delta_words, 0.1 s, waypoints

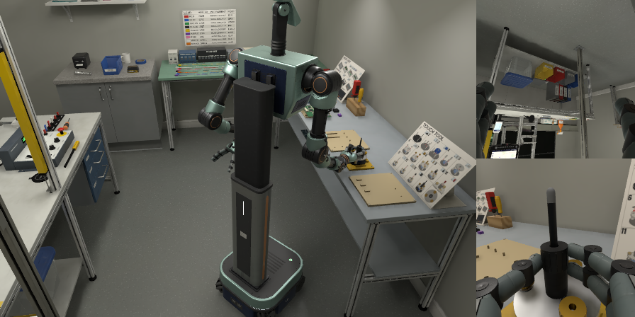R 684 1016 1678, 72 2 69, 69 0 -72, 21, tips 0 -20 145, 12 19 146, -12 18 146. L -102 1083 1635, -59 65 -48, 63 0 -78, 126, tips 0 75 145, 12 -74 147, -12 -74 147. Base. Camera 1964, 0 54 84, 100 1 0

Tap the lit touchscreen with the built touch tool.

R up 5 near 1 tipnear 1 close 14t500533482i500474488m500475489 L near 1 tipaway 0 B501500500
